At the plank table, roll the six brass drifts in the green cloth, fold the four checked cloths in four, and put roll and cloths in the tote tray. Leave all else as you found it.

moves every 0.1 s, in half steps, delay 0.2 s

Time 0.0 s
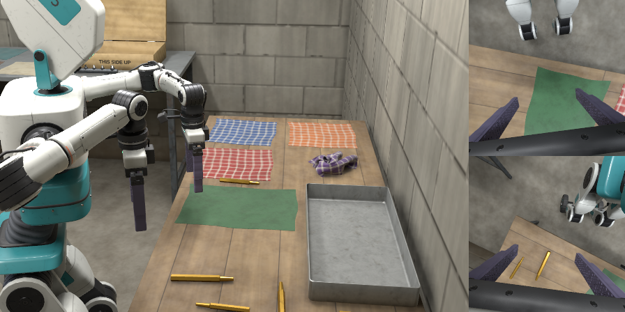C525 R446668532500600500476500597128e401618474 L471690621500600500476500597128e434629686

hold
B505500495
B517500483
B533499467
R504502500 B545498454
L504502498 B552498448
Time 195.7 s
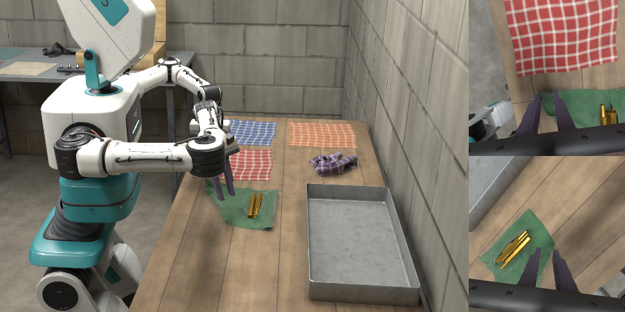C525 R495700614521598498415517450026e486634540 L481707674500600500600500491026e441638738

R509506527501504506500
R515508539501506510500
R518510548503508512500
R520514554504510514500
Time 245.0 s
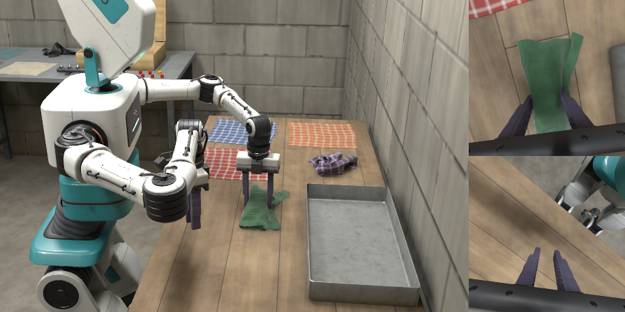C525 R474698572500600500458500591030e468637497 L519718633501600500599499484060e480642697

hold
L498502500500500502497
hold
L498502500500500500497
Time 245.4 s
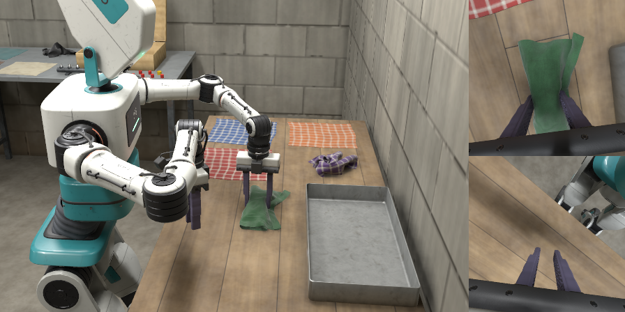C525 R474698572501600500458500591030e468637497 L519718633501600500599499484056e480642697

hold
hold
L498504502500500500497
hold
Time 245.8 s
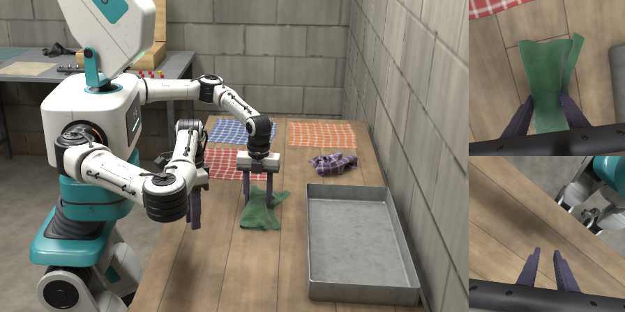C525 R474698572501600500458500591030e468637497 L519718633500600500599500484055e480642697

L500506500
L500508500
hold
L498510502
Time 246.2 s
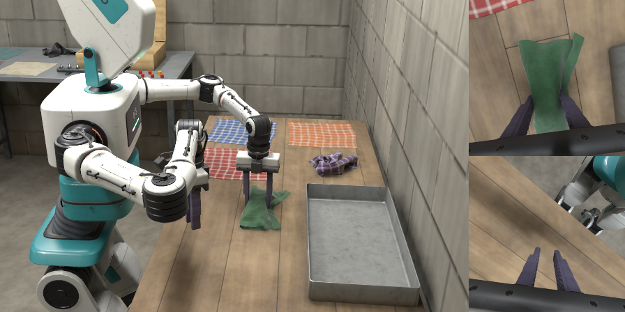C525 R474698572501600500458500591030e468637497 L519718633500600500599500484055e480642697

L498514502
hold
L500516502
hold
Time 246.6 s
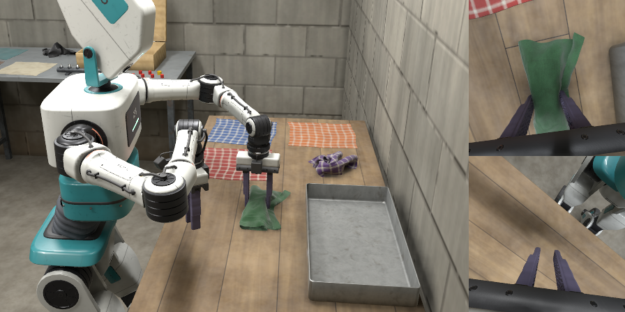C525 R474698572501600500458500591030e468637497 L519718633500600500599499484056e480643697

hold
hold
L500508502
L500502502
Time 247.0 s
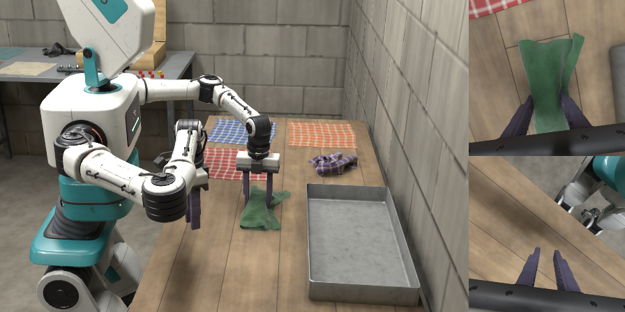C525 R474698572501600500458500591030e468637497 L519718633500600500599500484056e480643697

L500502500
L498502500
hold
L500502500500500500497
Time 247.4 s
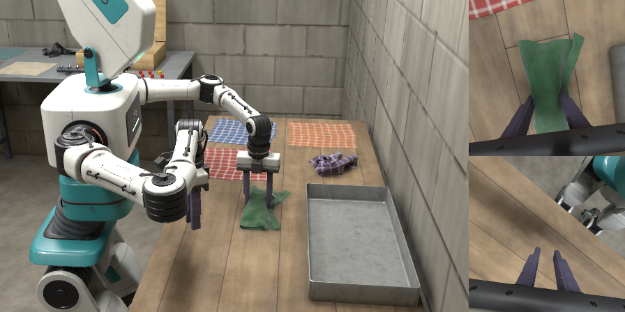C525 R474698572500600500458500591030e468637497 L519718633500600500599500484055e480642697

hold
hold
L498502500500500500506
hold
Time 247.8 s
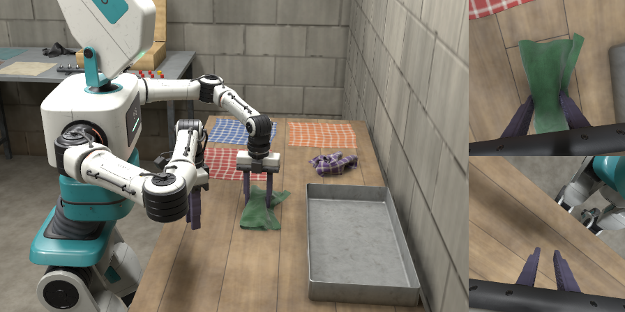C525 R474698572501600500458500591030e468637497 L519718633500600500599500484055e480642697

hold
hold
hold
hold
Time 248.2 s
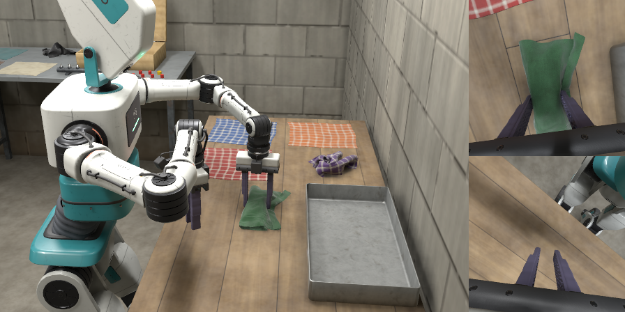C525 R474698572501600500458500591030e468637497 L519718633500600500599500484061e480643697

L502502500
L502506500
L500508500
L500508502
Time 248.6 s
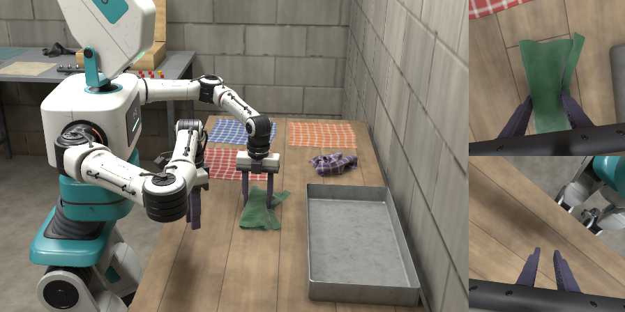C525 R474698572501600500458500591030e468637497 L519718633500600500599500484061e480643697

L500510502
hold
hold
hold
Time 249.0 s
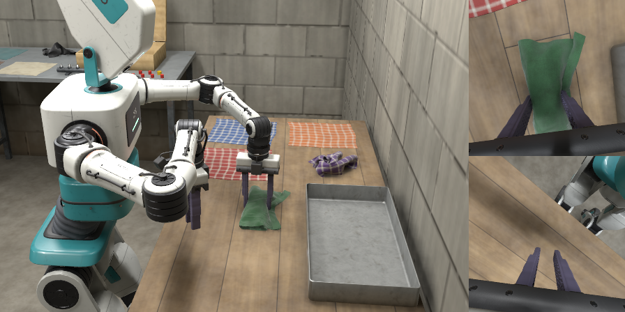C525 R474698572501600500458500591030e468637497 L519719633500600500599500484061e480643697

hold
L500504502500500500496
L500502502
hold
L502502500502500498496
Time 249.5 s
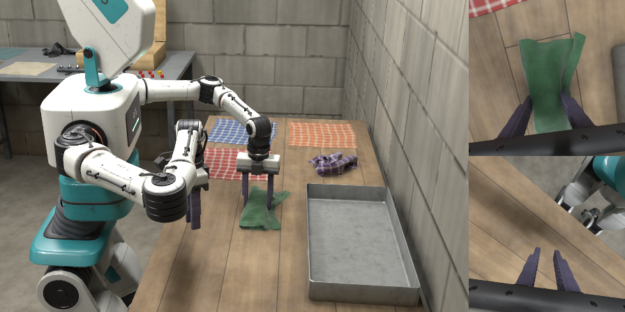C525 R474698572501600500458500591030e468637497 L519719633500600500599500484061e480643697

hold
L502502500500500500500
hold
hold
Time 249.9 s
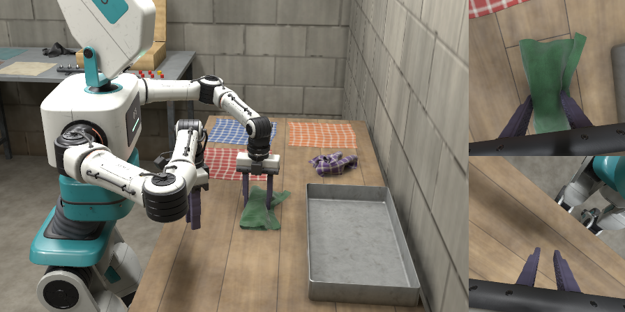C525 R474698572501600500458500591030e468637497 L519719633500600501599500484059e480643697

L500500500
L500496500500502498506
hold
L500500500500500500506
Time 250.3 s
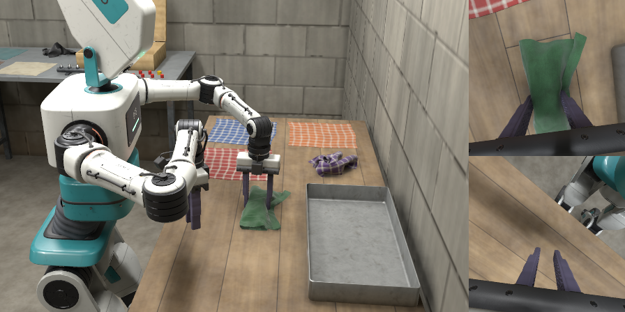C525 R474698572501600500458500591030e468637497 L519719633499600500599501484058e480643696

hold
hold
L500502500500500498506
hold
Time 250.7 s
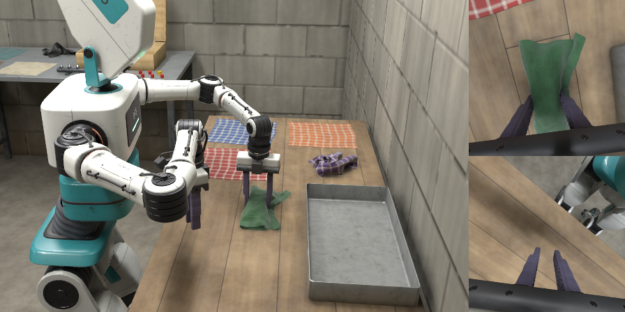C525 R474698572501600500458500591030e468637497 L519718633500600500599501484056e480643697

L498504500500500500500
hold
hold
L498500500
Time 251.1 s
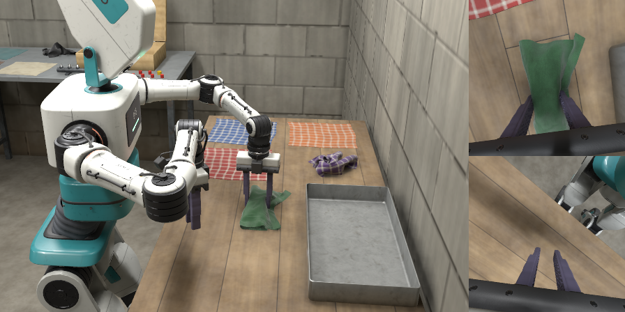C525 R474698572501600500458500591030e468637497 L519718633500600500599500484055e480643697

L498498500
L500498500500500500506
hold
hold
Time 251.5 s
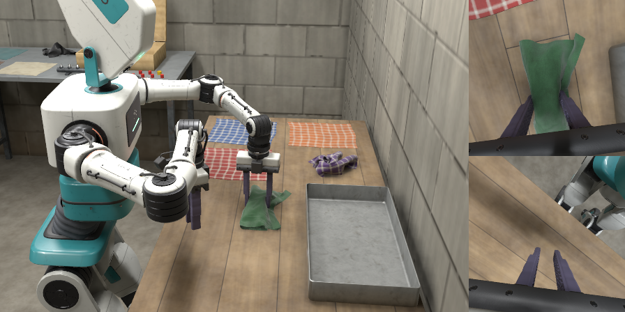C525 R474698572500600500458500591030e468637497 L519718633500600500599500484055e480643697

hold
L498500500500500500506
hold
L498504500500500502506
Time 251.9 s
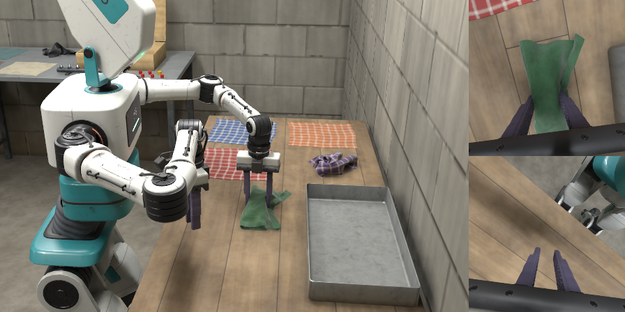C525 R474698572501600500458500591030e468637497 L520718633500600500599500484052e480642697

L498504500
L496506500500500500506
hold
L496506500500500502506
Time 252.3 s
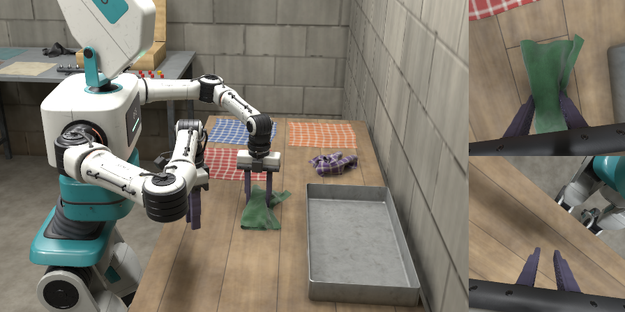C525 R474698572501600500458500591030e468637497 L520717633500600500599500484049e480642697

hold
L496508500500500502506
hold
L496510502500500502506
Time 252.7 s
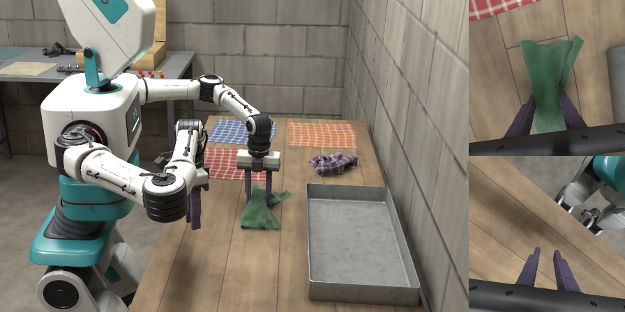C525 R474698572501600500458500591030e468637497 L520717633501600500599499484046e480642697

hold
L494510501
hold
L494508501
L494506501
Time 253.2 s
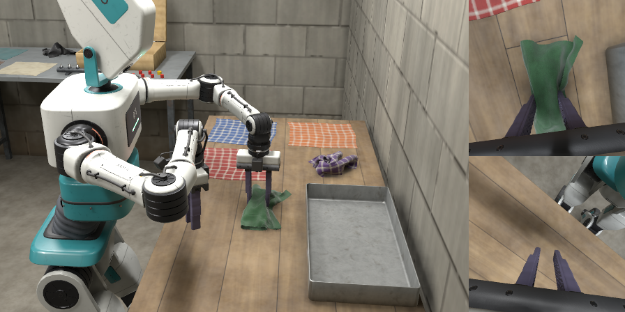C525 R474698572501600500458500591030e468637497 L520717633501600500599499484046e480642697

L494502503
L496500502
L496500500500502502506
hold
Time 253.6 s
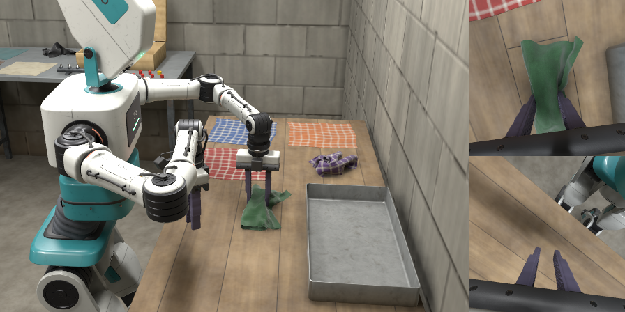C525 R474698572500600500458500591030e468637497 L520716633501600500599499484045e480642697

L496502500500500502500
Le502496498
L498504500500500502506
hold
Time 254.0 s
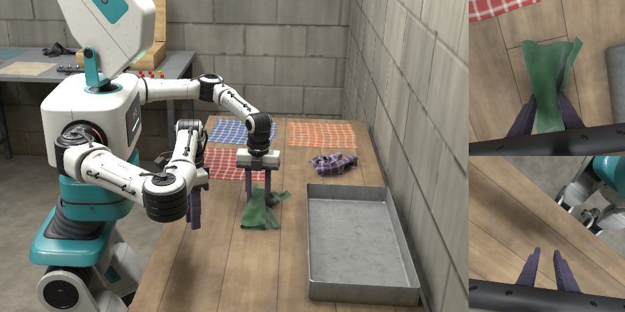C525 R474698572501600500458500591030e468637497 L519716633501600500599499484043e480642697

L498502500500500502506
hold
L500504500500500502506
hold
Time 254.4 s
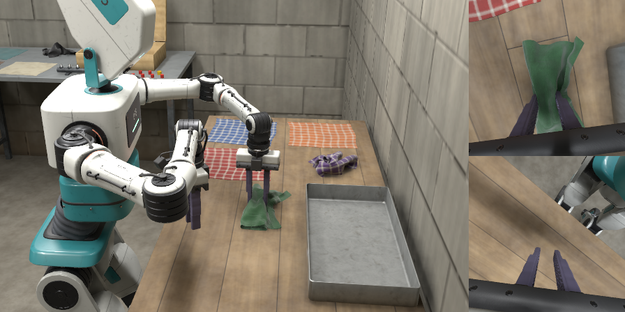C525 R474698572501600500458500591030e468637497 L519716633500600500599500484037e480641697

L500504500500500500506
L500504500500500500510
L500504500500500500506
L500502500
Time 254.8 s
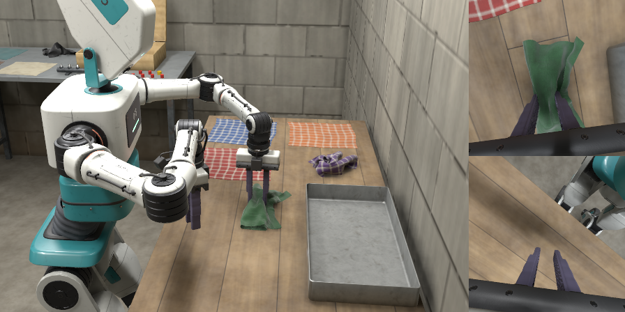C525 R474698572501600500458500591030e468637497 L519716633500600500599500484035e480641697

hold
hold
L500500500
hold
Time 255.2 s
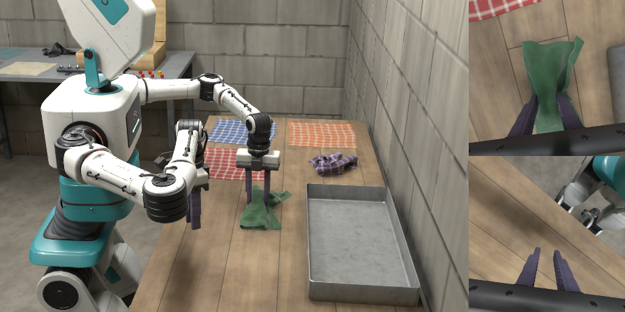C525 R474698572500600500458500591030e468637497 L519716633500600500599500484041e480641697

L500502500
L500506500
L500508500
L498510500
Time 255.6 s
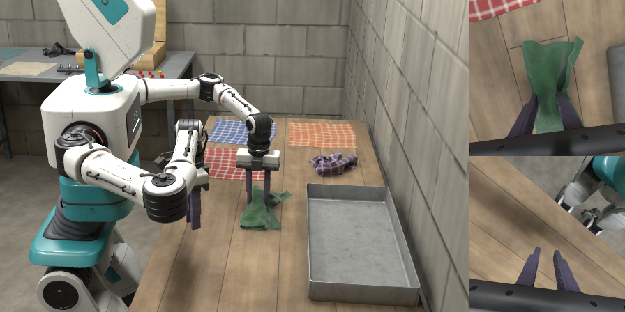C525 R474698572501600500458500591030e468637497 L519716633500600500599500484041e480641697

hold
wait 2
L498504502
L498498502
L498496500
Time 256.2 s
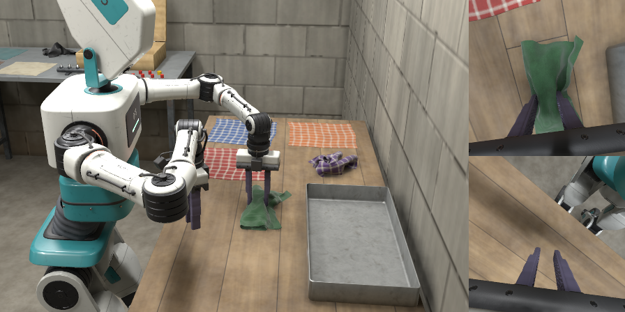C525 R474698572501600500458500591030e468637497 L519716633501600500599499484041e480641697

L498494500
hold
hold
hold
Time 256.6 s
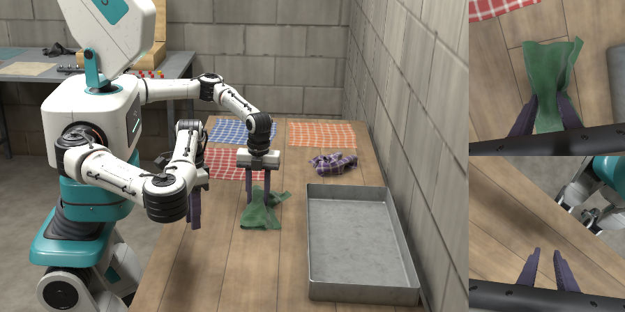C525 R474698572500600500458500591030e468637497 L519716633500600500599500484041e480641697

hold
L500500500500500500497
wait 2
L500500500500500500497
L500500500500500500497
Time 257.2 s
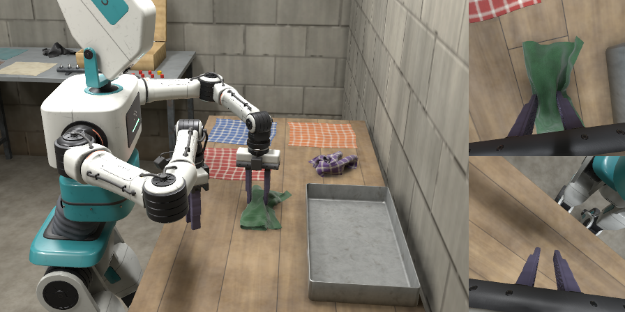C525 R474698572501600500458500591030e468637497 L519715633500600500599500484041e480641697

L500500500500500500497
L500502500500500500497
L500502500
L500504500500500500497
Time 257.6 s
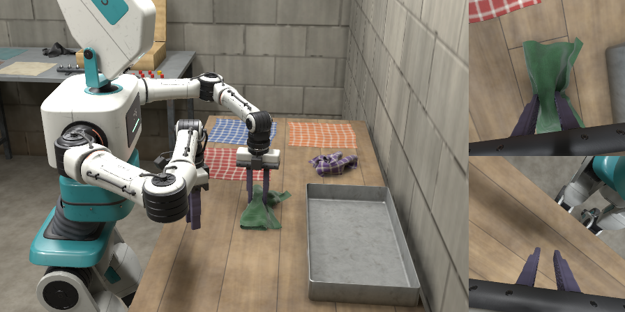C525 R474698572501600500458500591030e468637497 L519715633500600500599500484034e480641697

hold
L500504500500500502497
hold
L500506502500500500497
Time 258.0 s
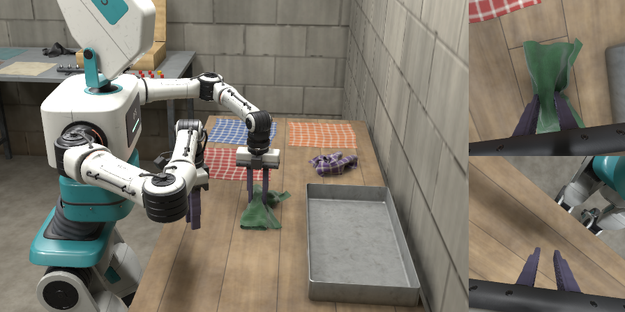C525 R474698572501600500458500591030e468637497 L519715633500600500599500484032e480641697

L500504502
L500504500500500500497
L500502500500500500497
L502502500500500500497
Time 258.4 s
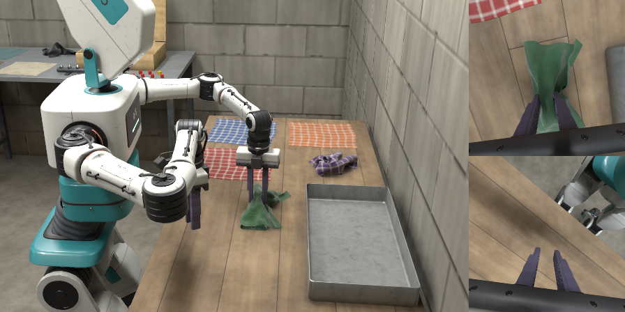C525 R474698572501600500458500591030e468637497 L519714633500600500599500484029e480641697

L502502502500500500497
L502502502500500500497
L502502502500500500497
L502502500502500500497
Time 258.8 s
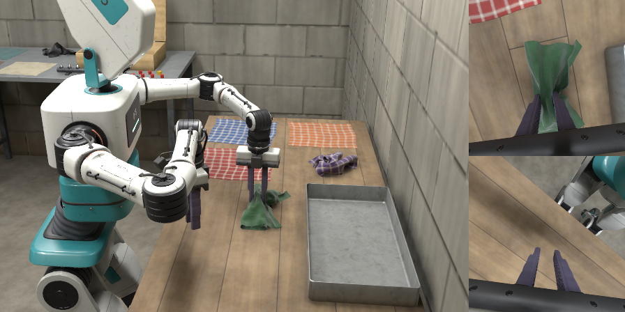C525 R474698572501600500458500591030e468637497 L519714633500600500599500484025e480640697

L502502500502500500497
L502502500500500500497
L502502500500500500497
L504502502500500498497
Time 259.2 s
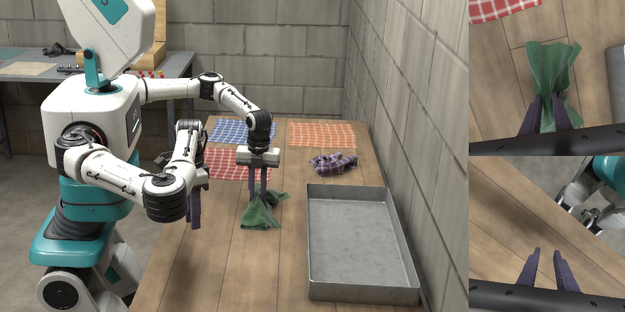C525 R474698572501600500458500591030e468637497 L519714633500600500599500484021e480640697

L504502502500500498497
L504504500500500500497
L504504500500500500497
L502504500500500498497
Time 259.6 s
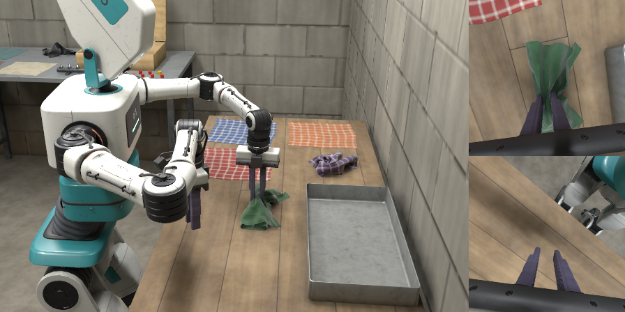C525 R474698572501600500458500591030e468637497 L519713633500600500599500484016e480640697

L502502500500500498497
L502504500500500500497
hold
L500504502500500500497
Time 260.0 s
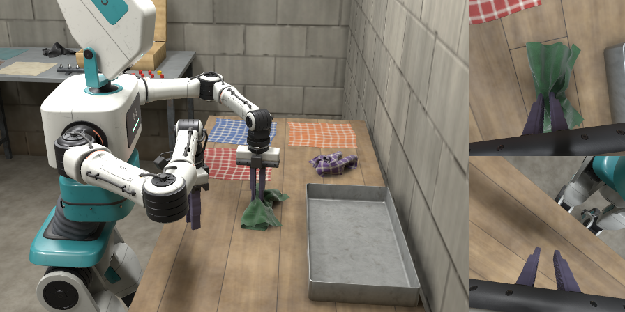C525 R474698572501600500458500591030e468637497 L519713633500600500599500484012e480640697

hold
L500506500
hold
L500506500500500500495
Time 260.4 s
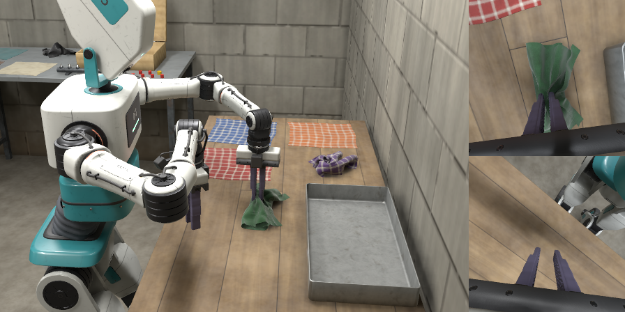C525 R474698572501600500458500591030e468637497 L519713633500600500599500484010e480640697

hold
L500508502
hold
L498504500
